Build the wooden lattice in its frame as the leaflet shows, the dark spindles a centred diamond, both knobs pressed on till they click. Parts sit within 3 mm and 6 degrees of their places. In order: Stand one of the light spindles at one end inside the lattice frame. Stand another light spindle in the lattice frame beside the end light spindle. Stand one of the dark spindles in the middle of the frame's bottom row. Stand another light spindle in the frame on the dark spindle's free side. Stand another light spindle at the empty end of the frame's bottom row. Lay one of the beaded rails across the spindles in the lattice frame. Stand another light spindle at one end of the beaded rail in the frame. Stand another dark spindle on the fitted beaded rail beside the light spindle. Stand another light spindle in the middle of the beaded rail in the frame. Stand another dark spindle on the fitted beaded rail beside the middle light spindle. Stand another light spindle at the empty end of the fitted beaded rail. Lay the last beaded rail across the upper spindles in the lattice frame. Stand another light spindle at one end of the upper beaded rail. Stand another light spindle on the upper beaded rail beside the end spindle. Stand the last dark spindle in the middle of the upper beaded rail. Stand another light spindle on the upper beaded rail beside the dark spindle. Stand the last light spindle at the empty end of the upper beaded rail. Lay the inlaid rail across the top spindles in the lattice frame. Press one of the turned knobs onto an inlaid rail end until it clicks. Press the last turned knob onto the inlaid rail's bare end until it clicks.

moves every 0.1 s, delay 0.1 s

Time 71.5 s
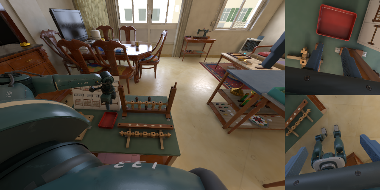C541 R577522289499600500586500449110e598480218 L443620358485599501509500600038e395547311 E531541

L446510486500501506500
L446511485500501506500
L446512485500501506500
L447512485501501506500
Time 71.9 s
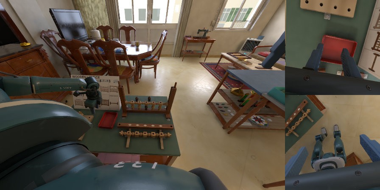C541 R577522289499600500586500449110e598480218 L420625352477597502510500600038e387539300 E531541

L447511485501501506500e492486481
L448513484500501506500e494489484
L449517485501501506500e496491488
L456526487501501506500
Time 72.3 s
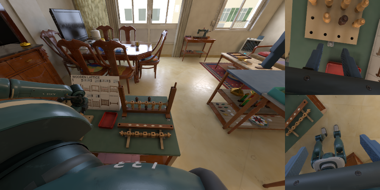C541 R577522289500600500586500449110e598480218 L397630346468595503511500599038e383532292 E531541

L467536491501501507500
L480538495500501506500
L492531498500500504500
L498518500501500502500
